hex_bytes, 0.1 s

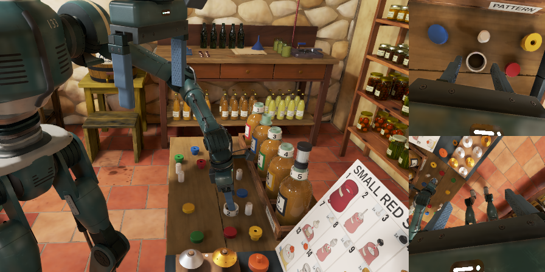R -70 147 447, 0 100 0, -51 0 -86, 110. L 100 605 768, 26 96 -1, -7 1 -100, 60. Base. Camera 655, 1 45 89, 100 -3 0

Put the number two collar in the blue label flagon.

8008008008008008000007DE801873800800800735800800800
